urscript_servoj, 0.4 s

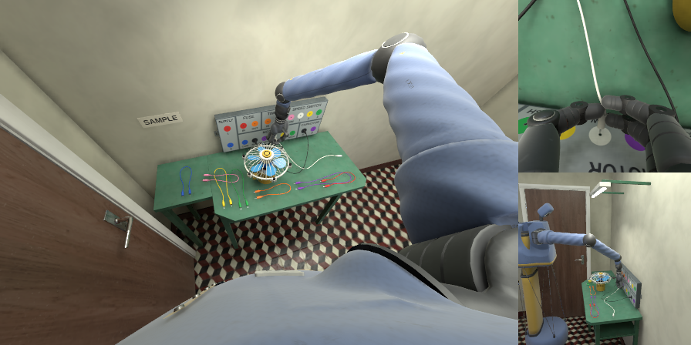R joints 94 32 -127 76 -52 7 38, 917 -313 75, 10 1 -99, -16 99 -1, 0, tips 0 -12 159, 15 5 159, -15 11 161. Torso joints 860. Base. Head -12 53. Camera 132 -23 848, 59 -13 -80, -22 -98 0
servoj([1.6412, 0.5551, -2.2164, 1.3312, -0.9116, 0.1183, 0.6645])
rq_move(255)
set_thumb([0.000, -0.012, 0.159])
set_index([0.015, 0.005, 0.159])
set_middle([-0.015, 0.011, 0.161])
set_torso([0.860])
set_base([0.000, 0.000, 0.0000])
set_head([-0.2177, 0.9177])

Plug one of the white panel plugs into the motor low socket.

servoj([1.6322, 0.5446, -2.2162, 1.3083, -0.9022, 0.1196, 0.6486])
set_thumb([0.000, -0.005, 0.155])
set_index([0.015, 0.001, 0.157])
set_middle([-0.015, 0.003, 0.157])
set_base([0.000, 0.000, -0.0005])
